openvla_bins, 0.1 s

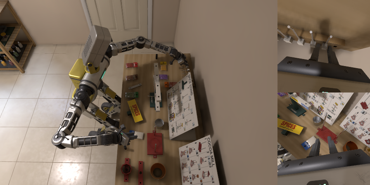R -32 273 1237, 70 6 72, 66 35 -67, 26. L 434 -265 1775, 69 34 63, -8 -84 54, 26. Base. Camera 1402, -4 -54 -84

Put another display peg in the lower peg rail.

128 128 128 128 128 128 61 128 128 128 128 128 128 0 128 128 128
